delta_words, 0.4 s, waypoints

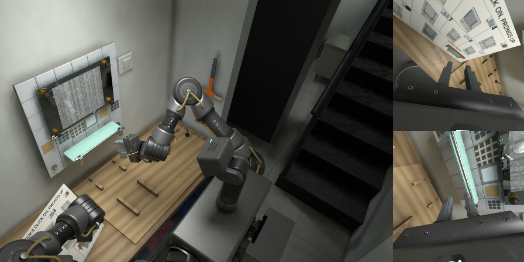R -222 961 842, -74 48 47, -32 -87 38, 28. L -295 1047 506, -29 90 31, -14 -36 92, 30. Base. Camera 1315, 8 70 71, 99 -12 0

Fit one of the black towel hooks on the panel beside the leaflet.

R right 67 down 96 away 104 tipnear 29 cw 5 tipright 3 open 7 L left 1 away 3 tipaway 0
